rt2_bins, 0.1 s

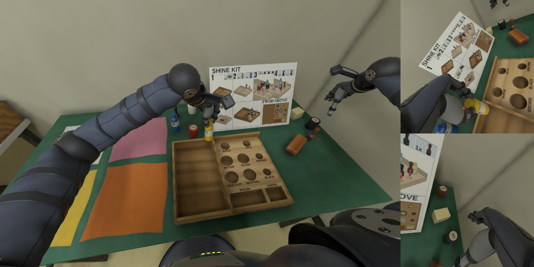R 500 -669 162, 0 0 -100, 77 -64 0, 96, tips 15 -12 123, 21 106 124, 4 106 125, -13 107 122, -28 104 102. L 482 -127 190, 0 0 -100, -70 71 0, 14, tips 15 -30 124, 24 -59 125, 6 -59 126, -10 -43 56, -22 -42 51. Base. Head -12 49. Camera 127 -16 544, 65 -14 -75, -21 -98 0

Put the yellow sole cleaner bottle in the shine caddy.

0 128 128 128 128 128 128 0 128 128 128 128 128 128 128 128 128 128 128 128 128 128 128 126 113 126 127 128 122 255 128 128 128 128 128 128 128 128 128 128 128 128 128 128 128 128 128 128 128 128
